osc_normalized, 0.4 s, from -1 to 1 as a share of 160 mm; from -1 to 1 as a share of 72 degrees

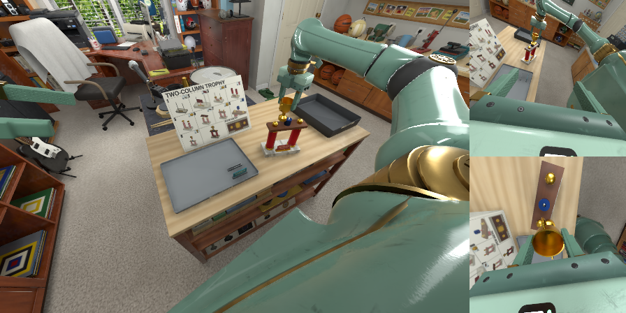R 447 -534 290, 1 1 -100, -100 -5 -1, 52. L 429 57 487, -17 -91 -37, -98 12 16, 110. Camera 109 -45 618, 53 -38 -76, -58 -82 0

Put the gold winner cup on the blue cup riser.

[0.000, -0.092, -0.004, 0.000, 0.000, -0.014, 0.24, 0.000, 0.000, 0.000, 0.000, 0.000, 0.000, -1.00]
